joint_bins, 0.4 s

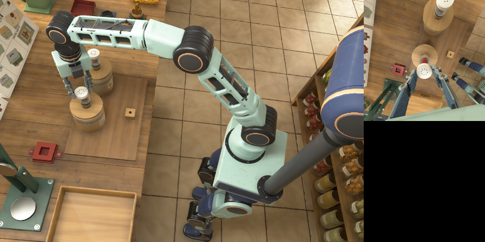R joints -3 40 1 62 -1 78 49, 637 35 264, 0 0 -100, -70 -71 0, 45. Torso joints 439. Base. Camera 235 551 1147, 4 -51 -86, -95 -28 12

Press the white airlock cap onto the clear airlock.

133 133 127 121 129 130 122 65 128 128 128 128
